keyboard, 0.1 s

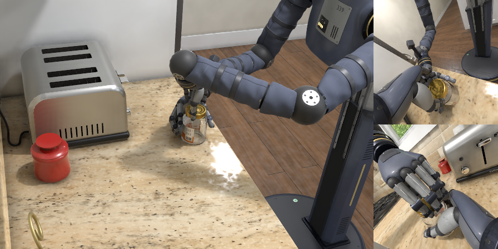R 74 828 1149, 25 37 -90, -96 0 -27, 81, tips 15 -1 125, 20 95 127, 4 94 126, -12 96 122, -28 96 106. L 76 777 1155, 0 100 0, -31 0 -95, 52, tips 16 -14 124, 21 -81 125, 4 -82 125, -12 -75 122, -27 -85 110. Camera 882, 4 58 81, 100 -6 0

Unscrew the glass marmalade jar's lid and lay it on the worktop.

R> z13 index 0 1 0 L> x15 ring 0 3 0
